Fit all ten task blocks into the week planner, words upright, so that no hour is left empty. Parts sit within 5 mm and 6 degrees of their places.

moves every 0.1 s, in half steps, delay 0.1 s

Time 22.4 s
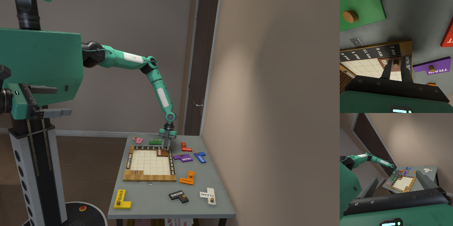C521 R423551398567517572566530432110e333618369 L507674537491593465596498471026e469546586

hold
L498496499
L498486499
L498476499
L496466499
L493462491
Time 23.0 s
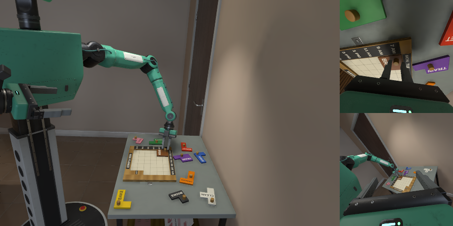C521 R423551398567517572566530432110e333618369 L508671537491593465596498471026e468544587

L486472474
L477484453500502500517
L467494428499506502500
L458496407499508502500
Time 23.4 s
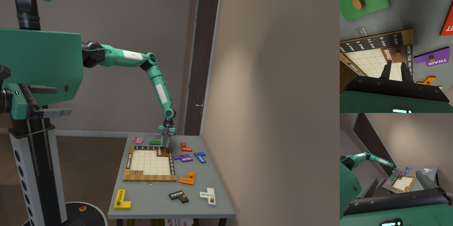C521 R423551398567517572566530432110e333618369 L505666532491593465596498471038e468541588

L453496397498506499500
L452496395498506499500
L450498394499508502500
L451496392499508502500
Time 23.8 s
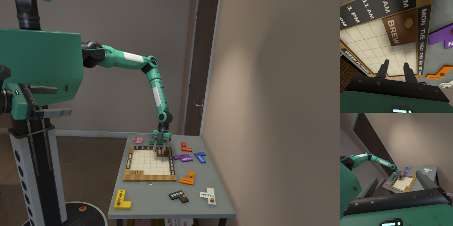C521 R423551398567517572566530432110e333618369 L496666511489593465594499466043e470546585

L452496395499506502500
L452496395498506499500
L450498394498508499500
L450496394499508502500
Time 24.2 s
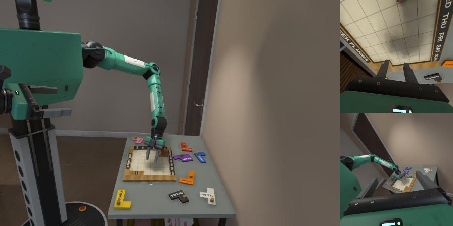C521 R423551398567517572566530432110e333618369 L486666489486593465592499461043e474556577

L453496393499506502500
L453496393500506500500
L451498396500508500500
L449496396500508500500
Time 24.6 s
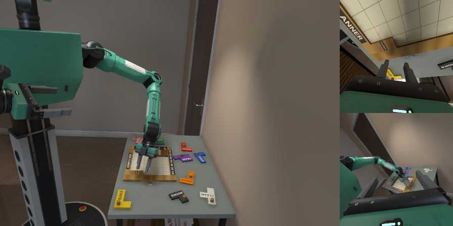C521 R423551398567517572566530432110e333618369 L477666466484593466590500457043e478569565

L452496395497508501500
L452498395497508501500
L453500397500506500500
L455502402500506500500
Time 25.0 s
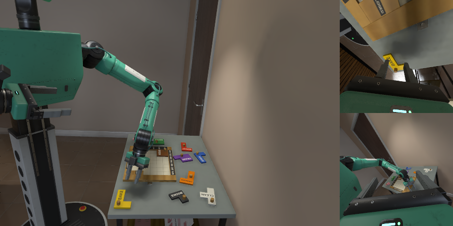C521 R423551398567517572566530432110e333618369 L467666443481592466587500451043e480581548

L461512421
L472520443500504500500
L484520468
L492514486
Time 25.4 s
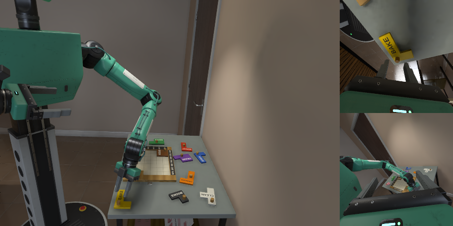C521 R423551398567517572566530432110e333618369 L459668426479592467586501448043e479589532

hold
hold
L500498500
hold
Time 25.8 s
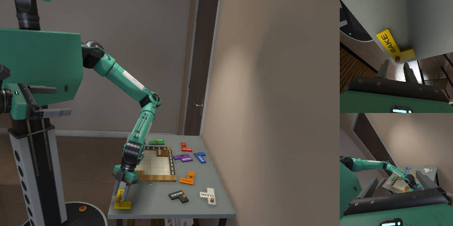C521 R422551398567517572566530432110e333618369 L458670424479592467585501448043e479591530

hold
hold
hold
L497504501
L497510497
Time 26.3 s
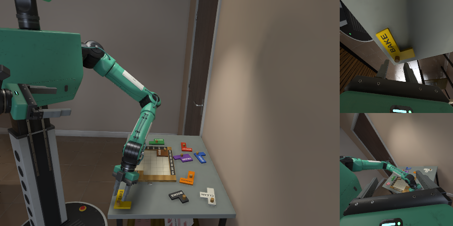C521 R422551398567517572566530432110e333618369 L458670424479592467585501448043e479591530

L496518494498500499500
L495520492
L496518492
L498512495500500500460
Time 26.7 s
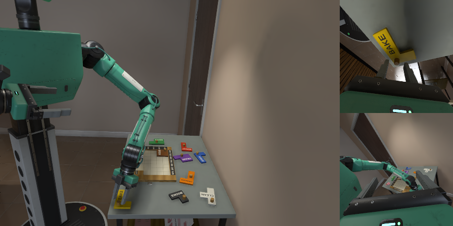C521 R423551398567517572566530432110e333618369 L458674422479592466585500448043e477593528

L498506499500500500460
L497502501500500500461
hold
L498496499
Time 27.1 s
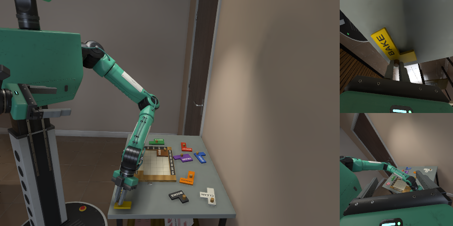C521 R422551398567517572566530432110e333618369 L458676422479592467585500448015e477594527

L500486500
L500472500
L499454502
L500444504500498500500
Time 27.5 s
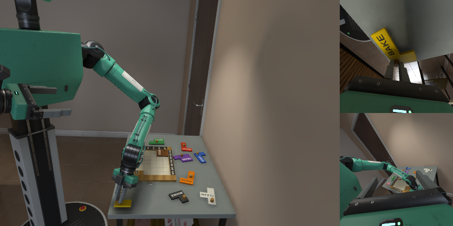C521 R423551398567517572566530432110e333618369 L458672422479592467585500448015e477593528

L505454510500490500500
L508474518500484500500
L514490526500474500500
L518496532500466500500
